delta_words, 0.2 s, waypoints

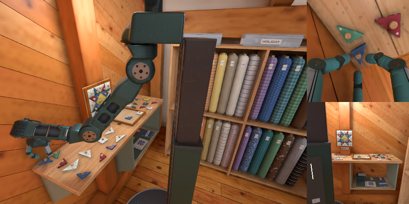R -566 576 576, -16 98 7, 9 9 -99, 35, tips 0 -26 153, 22 13 152, -22 13 153. Base. Camera 635, 0 42 91, 100 -1 0

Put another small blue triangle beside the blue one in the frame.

R left 3 down 17 close 17t500511500i491495500m510495500 B500500500
